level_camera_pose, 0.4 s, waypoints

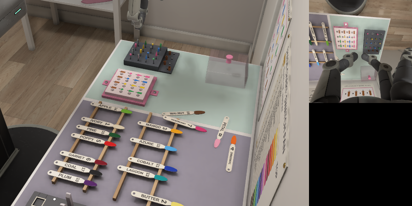R -27 532 930, 1 100 7, 28 -7 96, 9, tips 0 -20 175, 30 121 160, 0 12 177, -30 121 160. Base. Camera 739, 2 68 73, 100 -3 0
R493633483501600507528493596009t500500500i500500500m500500500r500500500 B500500500

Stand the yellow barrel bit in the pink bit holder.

R495641486502600507528493596011t500501501i500504496m500504501r500504496
